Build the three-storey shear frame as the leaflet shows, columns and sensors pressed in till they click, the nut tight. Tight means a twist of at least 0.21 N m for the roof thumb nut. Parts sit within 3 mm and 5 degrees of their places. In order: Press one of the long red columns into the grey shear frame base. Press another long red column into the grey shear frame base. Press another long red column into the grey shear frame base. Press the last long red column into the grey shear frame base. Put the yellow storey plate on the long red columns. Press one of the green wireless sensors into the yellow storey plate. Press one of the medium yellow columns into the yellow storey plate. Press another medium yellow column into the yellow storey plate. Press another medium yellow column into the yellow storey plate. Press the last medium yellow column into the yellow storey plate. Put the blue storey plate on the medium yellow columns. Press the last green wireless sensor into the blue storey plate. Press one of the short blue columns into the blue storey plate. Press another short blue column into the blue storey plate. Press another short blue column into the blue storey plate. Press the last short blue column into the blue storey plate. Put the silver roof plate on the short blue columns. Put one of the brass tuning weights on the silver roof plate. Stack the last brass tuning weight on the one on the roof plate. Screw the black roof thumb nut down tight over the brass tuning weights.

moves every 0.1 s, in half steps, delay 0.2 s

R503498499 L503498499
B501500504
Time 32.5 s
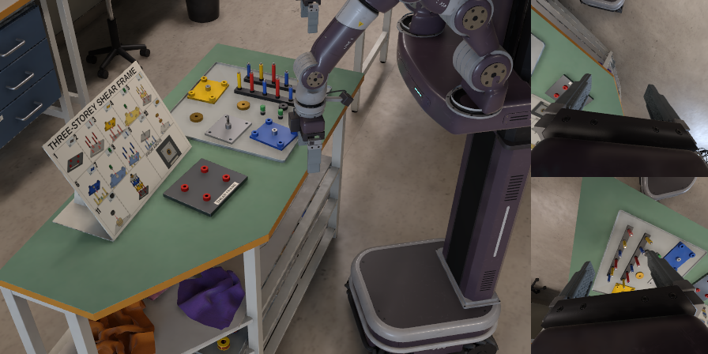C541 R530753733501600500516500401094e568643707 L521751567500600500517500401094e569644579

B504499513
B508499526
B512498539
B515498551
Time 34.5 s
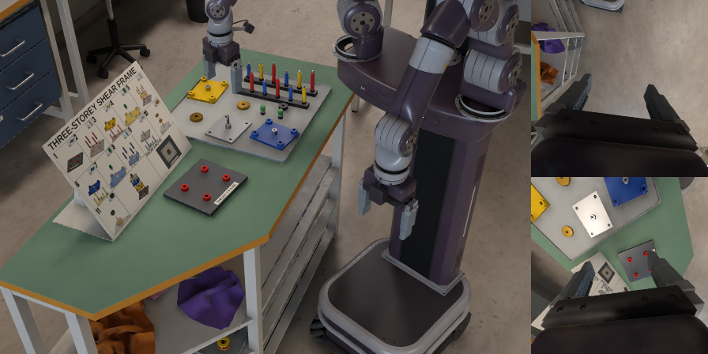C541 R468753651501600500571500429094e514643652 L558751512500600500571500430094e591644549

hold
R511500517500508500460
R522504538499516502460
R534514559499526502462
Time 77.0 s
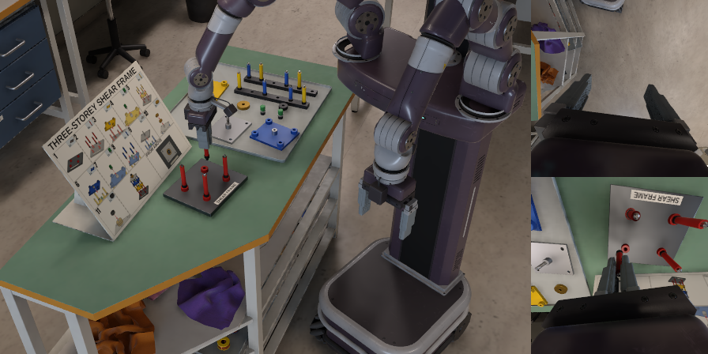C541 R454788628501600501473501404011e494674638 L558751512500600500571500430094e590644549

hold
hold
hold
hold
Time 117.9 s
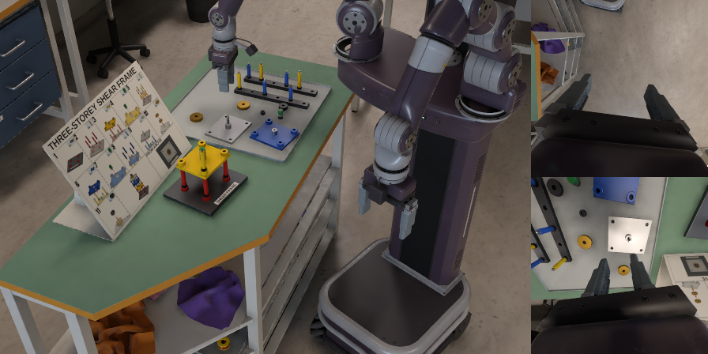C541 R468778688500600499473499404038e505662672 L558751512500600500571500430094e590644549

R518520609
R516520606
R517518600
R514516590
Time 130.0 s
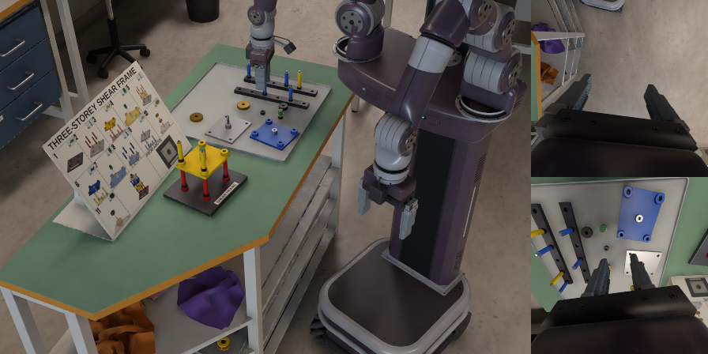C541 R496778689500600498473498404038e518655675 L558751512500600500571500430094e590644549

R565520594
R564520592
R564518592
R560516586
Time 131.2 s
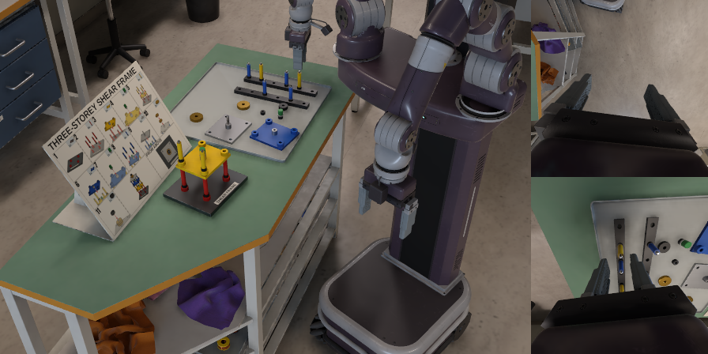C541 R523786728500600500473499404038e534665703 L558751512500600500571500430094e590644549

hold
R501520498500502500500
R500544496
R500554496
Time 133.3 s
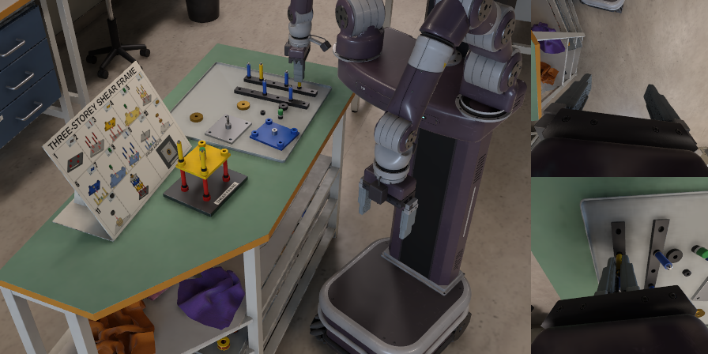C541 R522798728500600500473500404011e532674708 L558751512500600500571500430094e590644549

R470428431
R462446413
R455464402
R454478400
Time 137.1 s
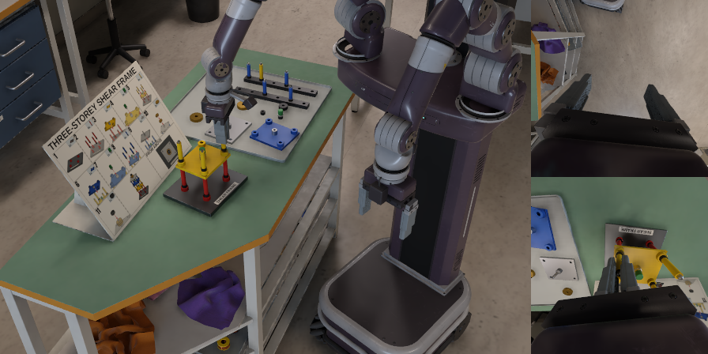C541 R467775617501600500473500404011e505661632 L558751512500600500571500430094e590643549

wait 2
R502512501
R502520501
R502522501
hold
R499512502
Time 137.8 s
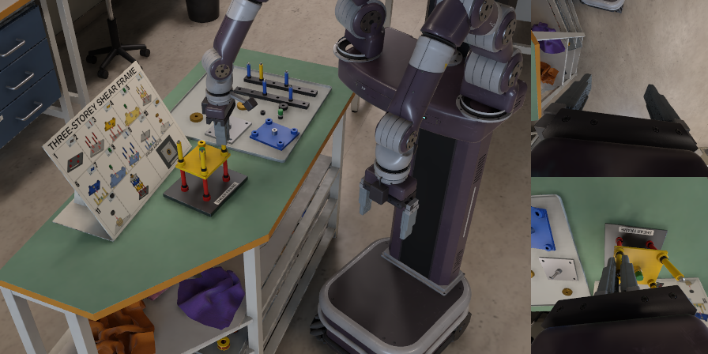C541 R468775617500600500473500404011e505661632 L559751512500600500571500430094e590643549

R501504503
R502496501
R502492501
R502490501
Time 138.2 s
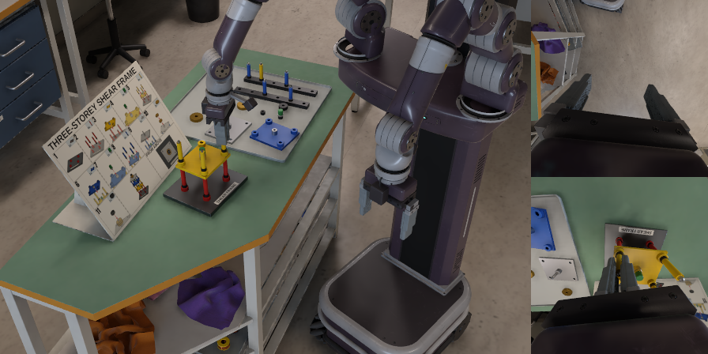C541 R468775617500600500473500404011e505661632 L558752512500600500571500430094e590644549

Re508502503 Le500498500
hold
hold
hold
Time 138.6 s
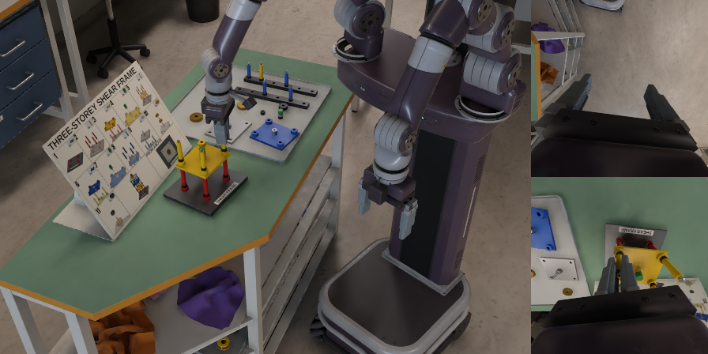C541 R468774617501600500473501404011e506661632 L558751512500600500571500430094e590643549

hold
hold
R502500501
R502504501499500502527
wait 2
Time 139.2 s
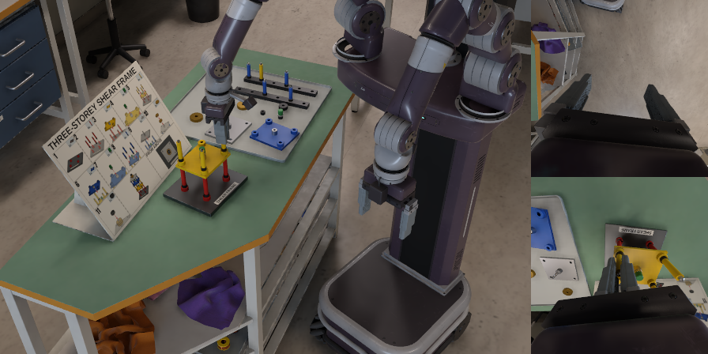C541 R468774617501600500473500404011e506661632 L558751512500600500571500430094e590643549

hold
hold
hold
R502474501
R502448507
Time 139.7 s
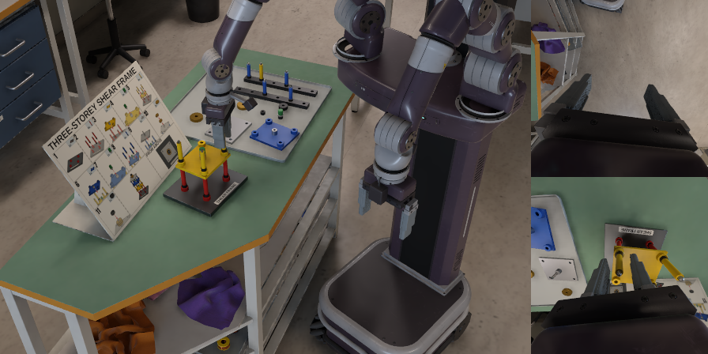C541 R467775617500600500473500404038e506661632 L558751512500600500571500430094e590643549

R506436530
R513442558
R517468587
R519498605
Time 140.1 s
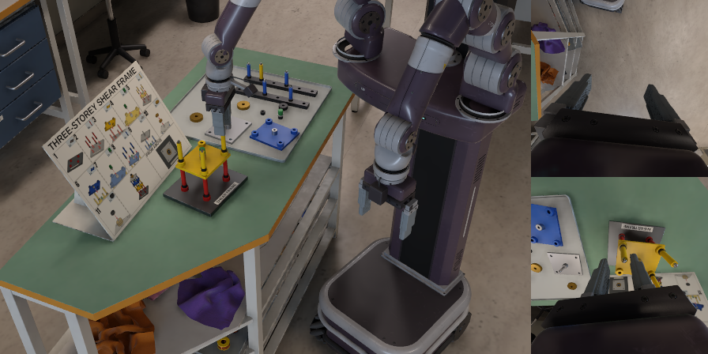C541 R468765620500600500473500404038e509655635 L558751512500600500571500430094e590643549

R521516612
R520520614
R522522613
R522522613
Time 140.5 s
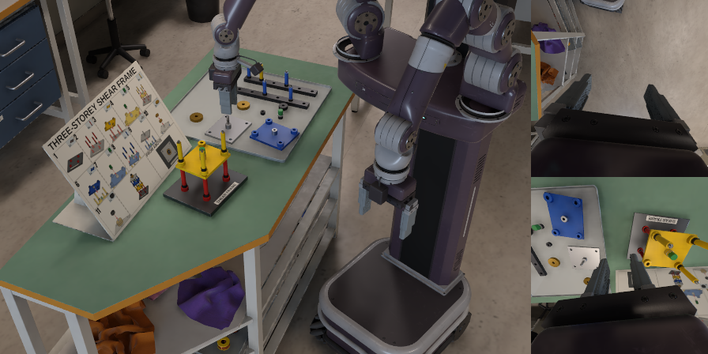C541 R472765642500600499473499404038e513651646 L558751512500600500571500430094e590643549

R522522613
R522524613
R522524613
R521522612
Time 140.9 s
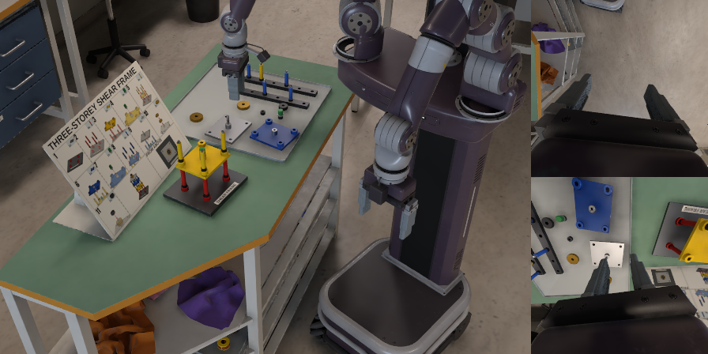C541 R477769665500600499473499404038e512652659 L558751512500600500571500430094e590643549

R521522612
R522522613
R524524613
R523524611
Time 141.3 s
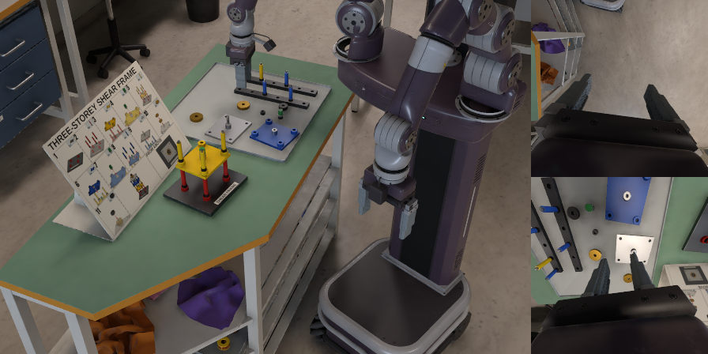C541 R481774688500600498473498404038e512656672 L558751512500600500571500430094e590643549

R522522613
R522522613
R523522611
R523522611
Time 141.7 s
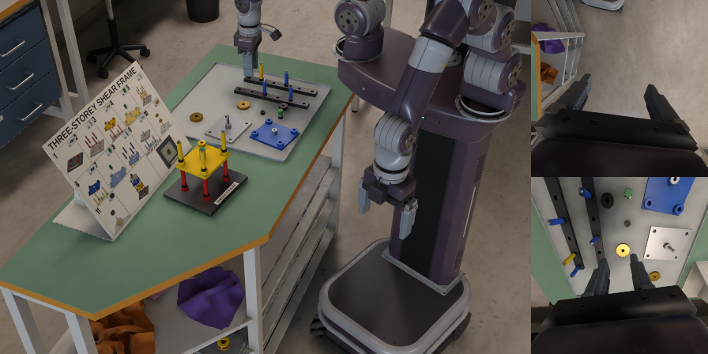C541 R485779711500600498473498404038e513662687 L558751512500600500571500430094e590644549

R523520604
R519518592
R516514572
R512508549504500501500
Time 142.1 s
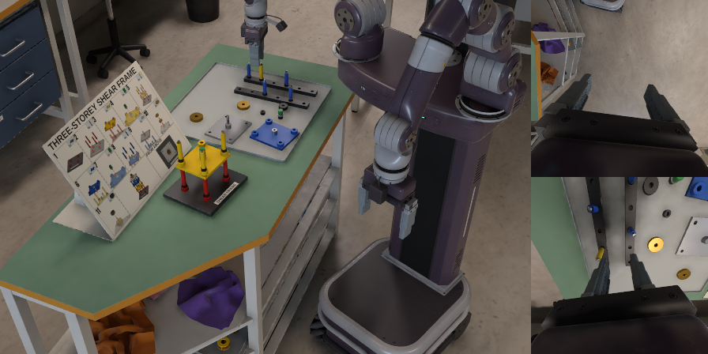C541 R490784733500600498473498404038e516670701 L558751512500600500571500430094e590644549

R507504526
hold
hold
hold
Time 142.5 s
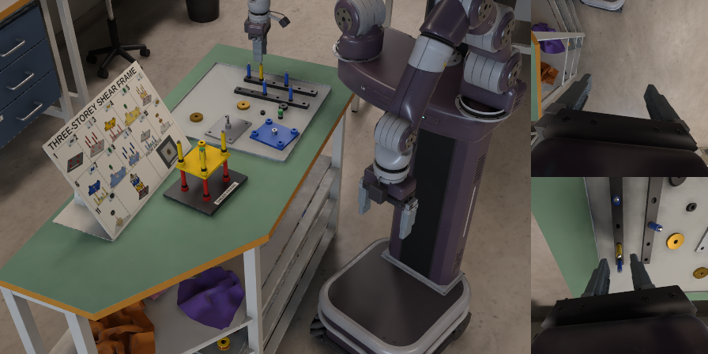C541 R492786742500600499473499404038e517674707 L558751512500600500571500430094e590644549

hold
R502522501
R503544503
R503556503
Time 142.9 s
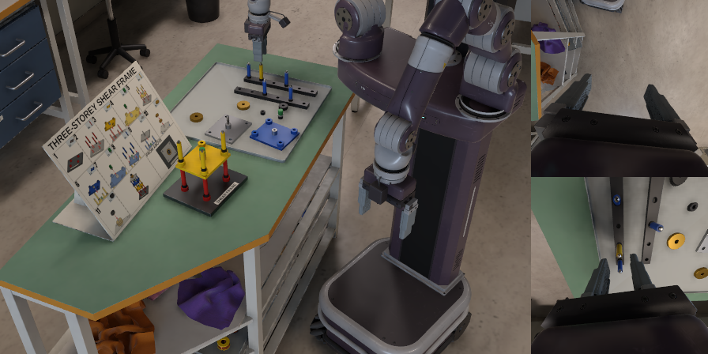C541 R491786742500600500473500404038e517674707 L558751512500600500571500430094e590644549

R502552501
R503540499
R503522499
R503510499
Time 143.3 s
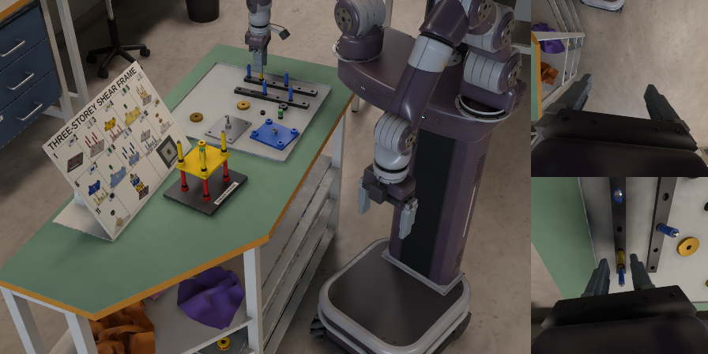C541 R492798742500600499473499404038e516683709 L558751512500600500571500430094e590644549

hold
hold
R500496500500500500462
hold
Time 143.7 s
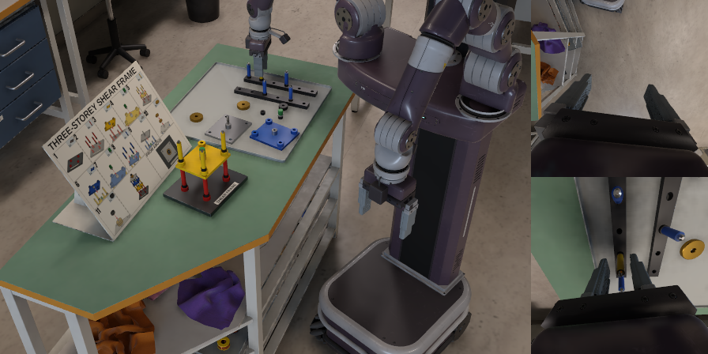C541 R492800742500600500473500404038e515686710 L558751512500600500571500430094e590644549

hold
hold
hold
hold
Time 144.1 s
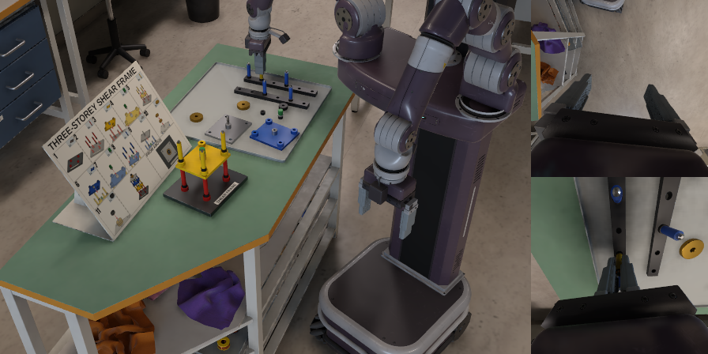C541 R491800742500600500473500404011e515686710 L558751512500600500571500430094e590644549

R502476501
R502452494
R494440470
R483442441
R473456416
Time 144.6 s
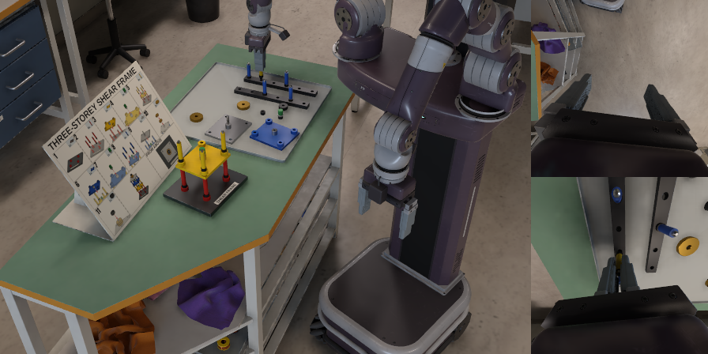C541 R491796742500600500473500404011e516682709 L558751512500600500571500430094e590644549

R468470401
R466478396
R468480396
R468480395
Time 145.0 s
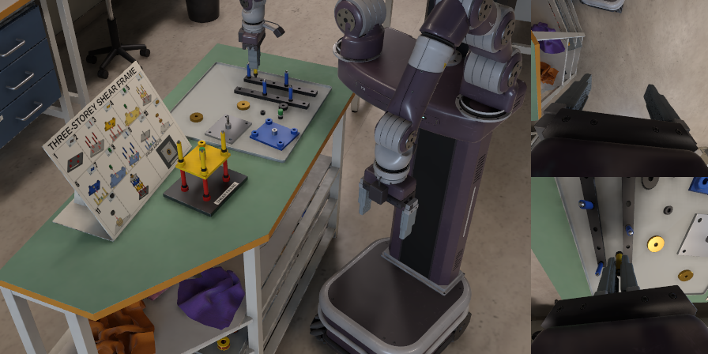C541 R486786726500600501473501404011e513671698 L558751512500600500571500430094e590644549

R470478395
R470478395
R468478396
R468478396
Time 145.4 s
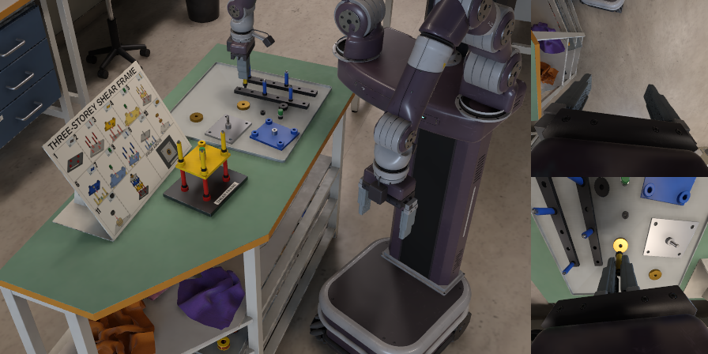C541 R479782705500600501473501404011e508665685 L558751512500600500571500430094e590643549

R470478395
R470478397
R470478397
R470478395
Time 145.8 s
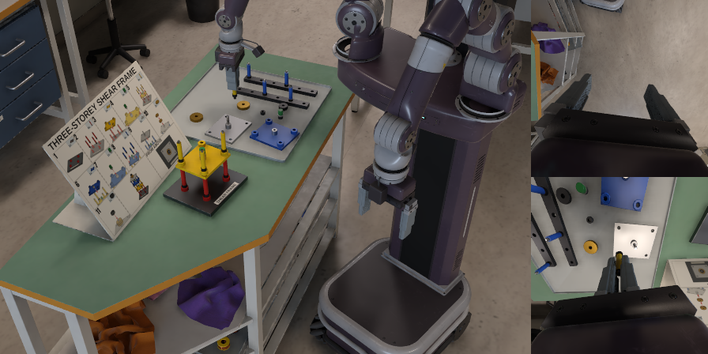C541 R471778684500600501473501404011e505661671 L558751512500600500571500430094e590643549

R470478395
R470478395
R470478397
R468478396
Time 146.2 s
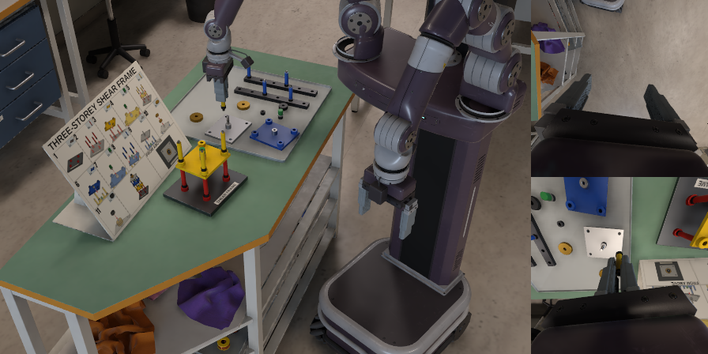C541 R464774663500600501473501404011e503658658 L558751512500600500571500430094e590643549

R470480397
R472484402
R476490414
R483494436
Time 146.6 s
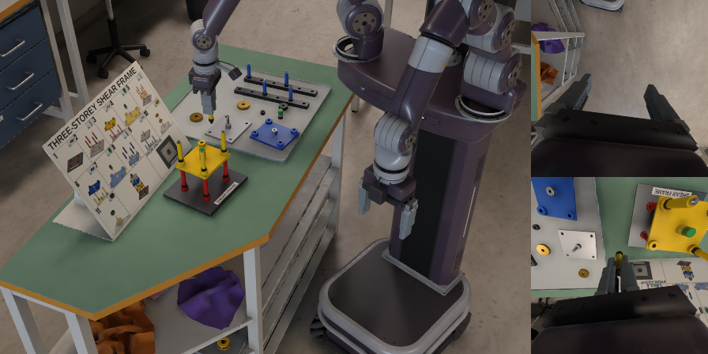C541 R457769642500600501473501404011e501659647 L558751512500600500571500430094e590643549

R488496457
R496498477
hold
hold
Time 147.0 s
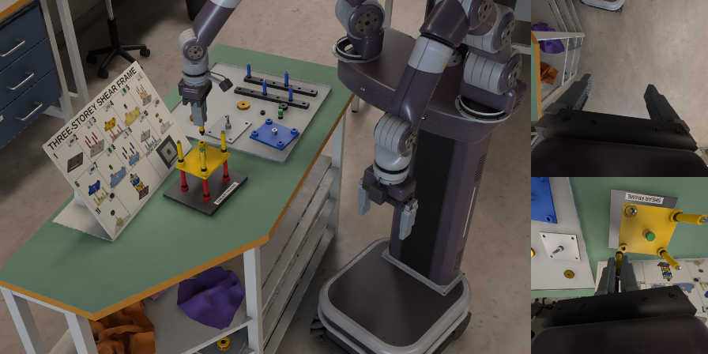C541 R452768628500600501473501404011e500661639 L558751512500600500571500430094e590643549

hold
hold
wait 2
R502510501
R502520501
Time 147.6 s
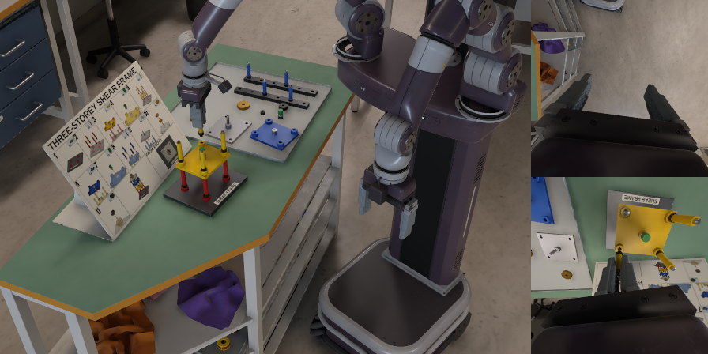C541 R452768627500600500473500404011e499661639 L558751512500600500571500430094e590643549

R502522501
R502516501
R502514501
R502516501
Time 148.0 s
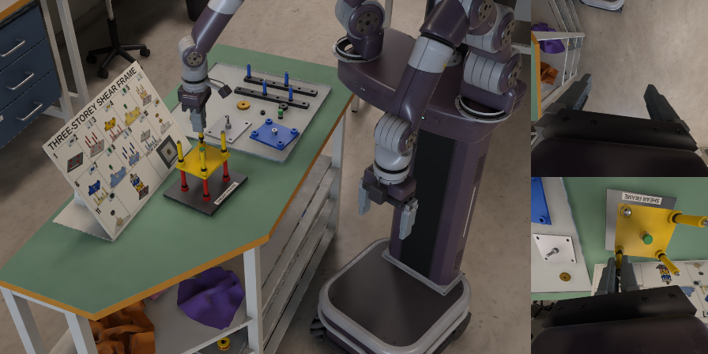C541 R452772627500600500473500404011e498664638 L558751512500600500571500430094e590643549

hold
R502502501
hold
hold
hold
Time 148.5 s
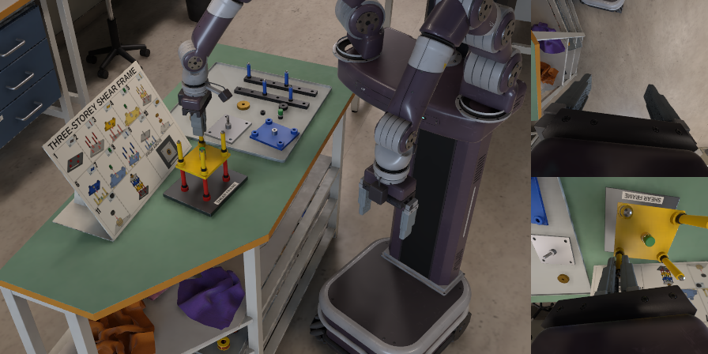C541 R452775627500600500473500404011e497666638 L558751512500600500571500430094e590643549

R502512501
R502520501
R502522501
hold
R502512501
R504504501
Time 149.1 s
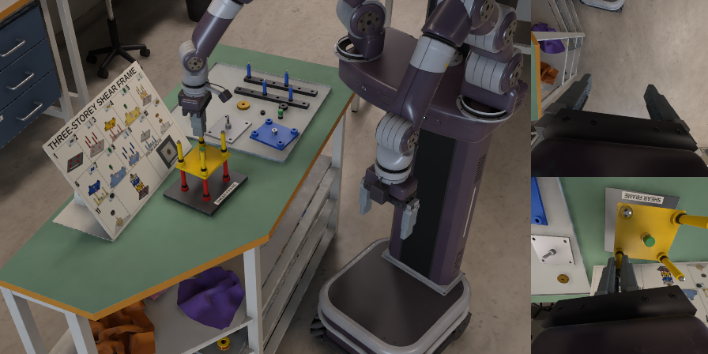C541 R452775626500600500473500404011e496667638 L559751512500600500571500430094e590643549

R503498503
R504492501
R504490501
hold
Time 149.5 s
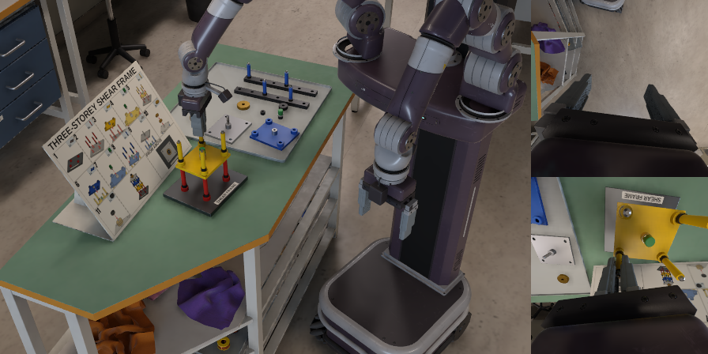C541 R451775626500600500473500404011e497666638 L558752512500600500571500430094e590644549

hold
hold
R502494501498500499500
hold
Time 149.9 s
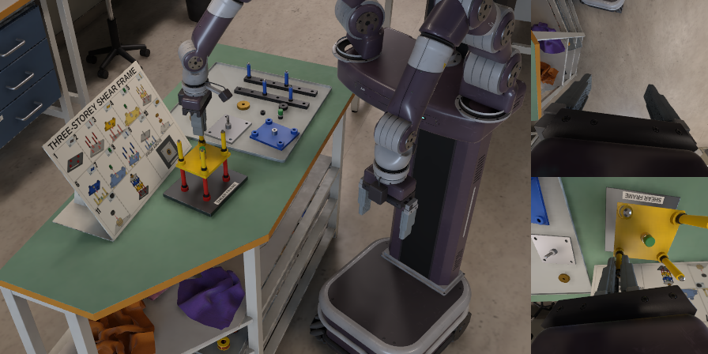C541 R452775627500600501473501404011e497665638 L558751512500600500571500430094e590643549

hold
hold
R502500501
R502504501498500499527
hold
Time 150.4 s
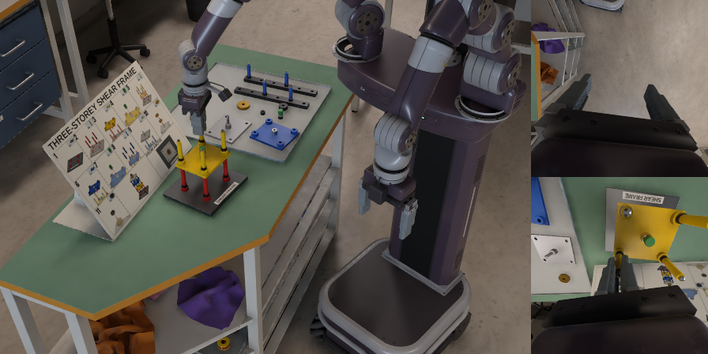C541 R452774627500600501473501404011e497665638 L558751512500600500571500430094e590643549

hold
hold
R503500499
hold
hold
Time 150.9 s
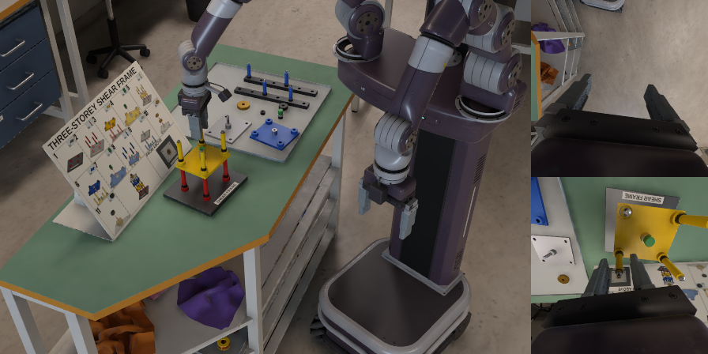C541 R452775627500600500473500404038e497666638 L558751512500600500571500430094e590643549

hold
R504474501499500502504e514490503 Le498500499
R505450504499498502500
R520434516500492500500
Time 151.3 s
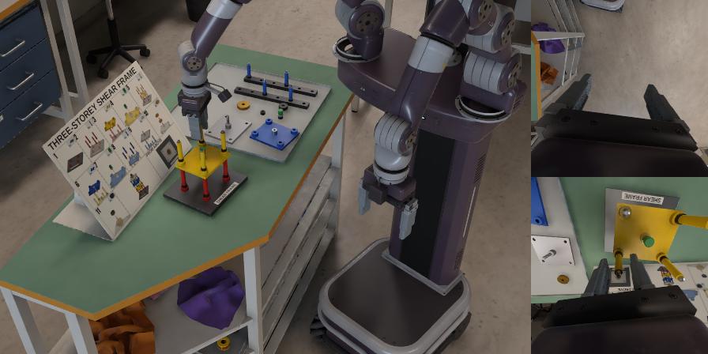C541 R452775627501600500473500404038e497666638 L558751512500600500571500430094e590643549

R540440532501482498500
R557472549500472500500
R570510560500466500500
R573538563503466499500
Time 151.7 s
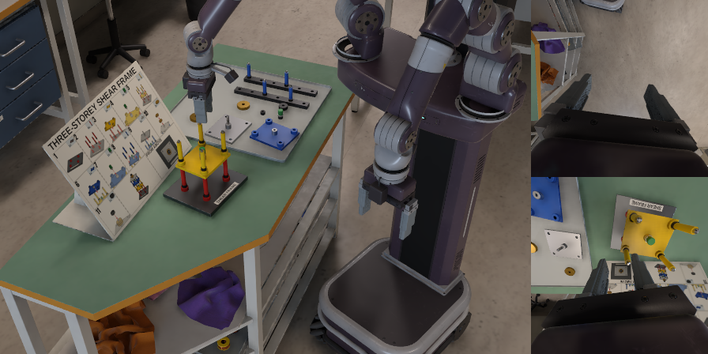C541 R457763631500600500482499402042e504657641 L558751512500600500571500430094e590643549

R572554560503466499500
R570562560501466498500
R570564560501468498500
R568562559502468501500
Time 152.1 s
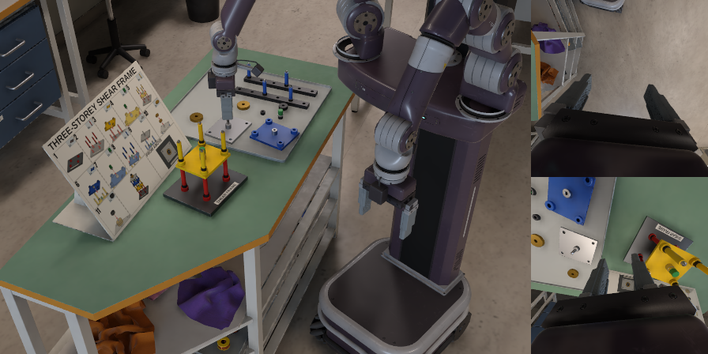C541 R472772643500600500507500400042e509655647 L558751512500600500571500430094e590643549

R570562560502468501500
R568562559502468501500
R568562557502468501500
R564558553502470501500e502546541 Le501500498
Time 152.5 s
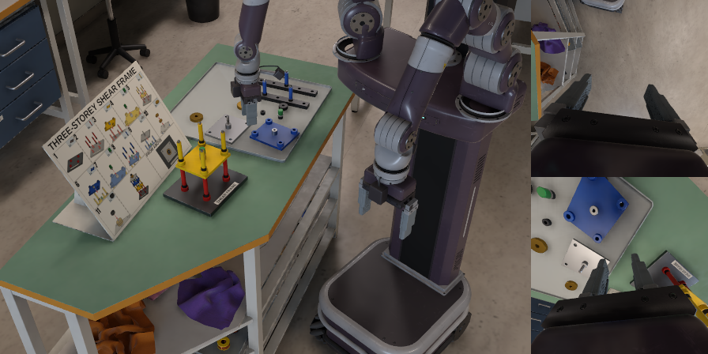C541 R486786655500600500531499405042e508661654 L558751512500600500571500430094e590643549

R557550549502474501500e511544540 Le498500499
R544538537500480500500e518536532 Le498500499
R529524526500488500500
R512510513502494501500
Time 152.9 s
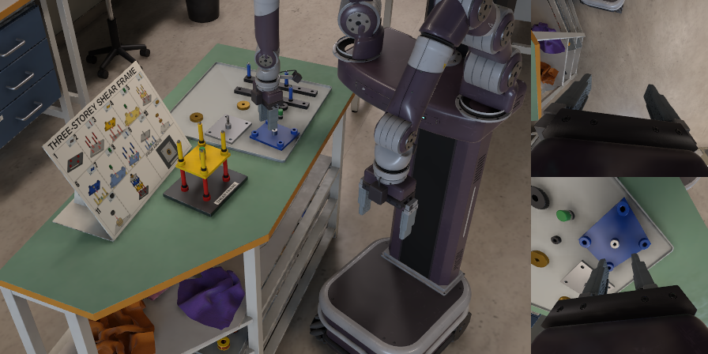C541 R499798666500600500550500413042e506670663 L558751512500600500571500430094e590643548

hold
hold
R501496503500500500500
hold
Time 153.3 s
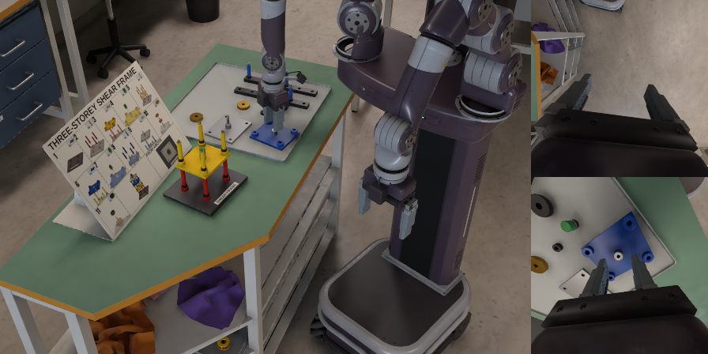C541 R502800668500600500554500416042e511674665 L558751512500600500571500430094e590643548

hold
hold
hold
R503512503
R504526506
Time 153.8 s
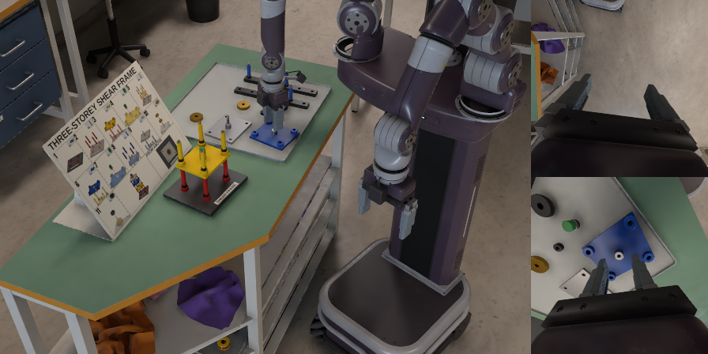C541 R501800668500600500554500416042e511673665 L558751512500600500571500430094e590643548

R505532504
R504528501
R502518501
R502510501
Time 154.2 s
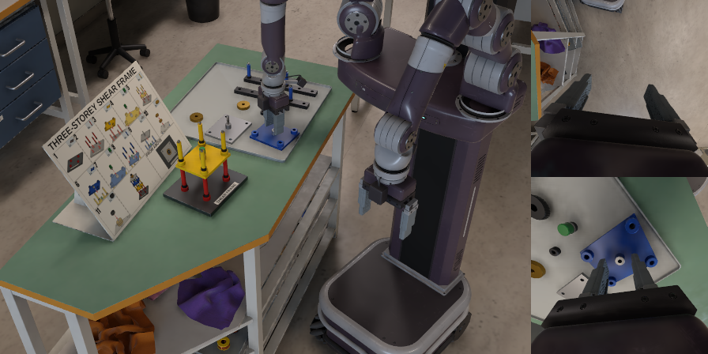C541 R502805669500600500554500416042e510678666 L558751512500600500571500430094e590643548

R502506501
hold
hold
R502498501500500500460
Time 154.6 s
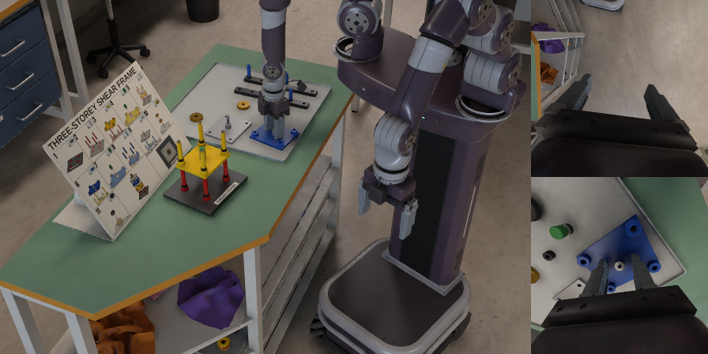C541 R502808669500600500554500416042e511681666 L558751512500600500571500430094e590643548

R502498501500500500460
R502498501500500500460
hold
hold
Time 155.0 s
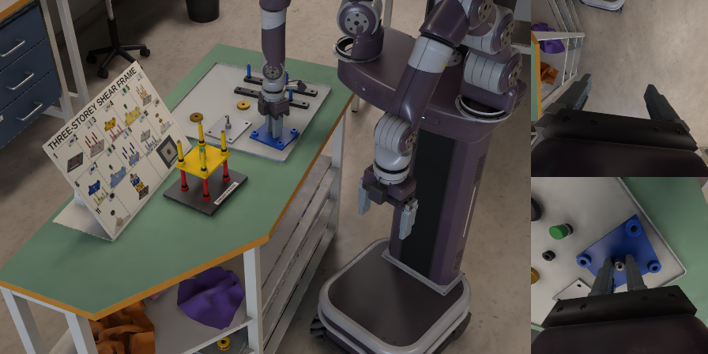C541 R502808669500600500554500416016e511681666 L558751512500600500571500430094e590643548

hold
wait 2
R502474501
R498448499499502502500
R489426490499512502500
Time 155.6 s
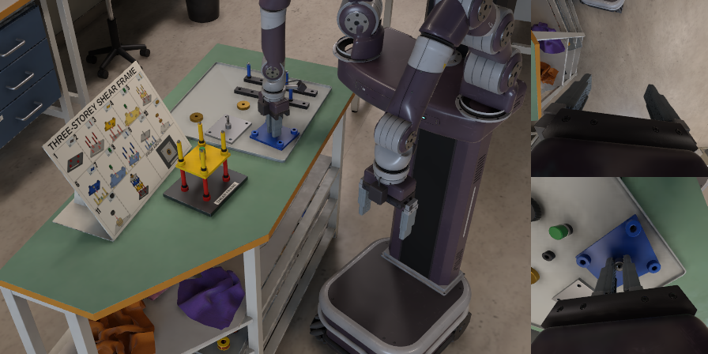C541 R502808669501600500554500416016e511682666 L558751512500600500571500430094e590643548

R483420477500522500500e477424481 Le500502500
R474428467500530500500e467432475 Le500504500
R470442461498534499500e455444473 Le502504501
R468452460499538497500e463454467 Le502504501
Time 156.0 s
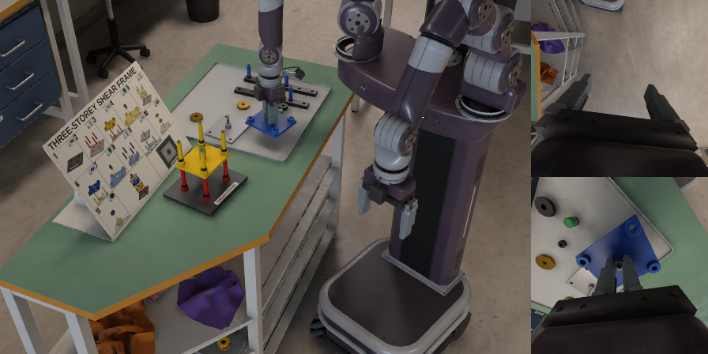C541 R499792666499600500544500410016e510668664 L558751512500600500571500430094e590643549

R466450460500538500500e496460464
R465446462500538500500
R466446460499538502500
R466446458497538501500
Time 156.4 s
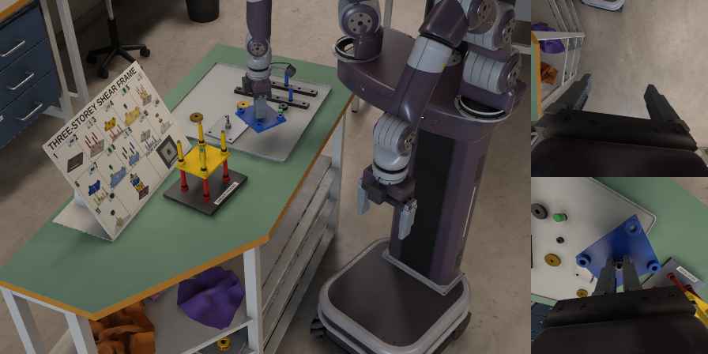C541 R491782657500600500518500402016e504657657 L558751512500600500571500430094e590644549

R466448460498538499500
R465448462498538499500
R463448461500538500500
R464448459500538500500
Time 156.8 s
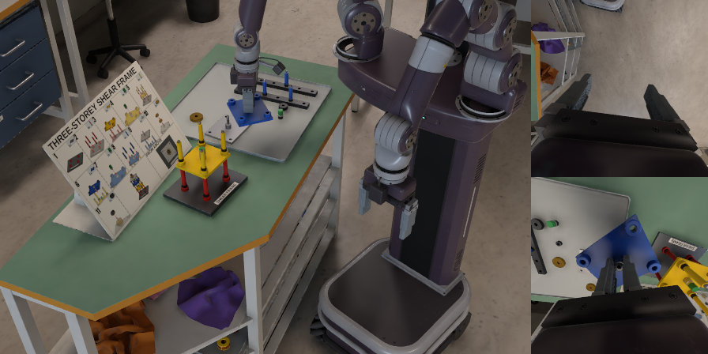C541 R484772649500600500490500400016e509650651 L558751512500600500571500430094e590644549

R466452460499538502500
R466462460497538501500
R466472460497538501500
R467484462500536500500
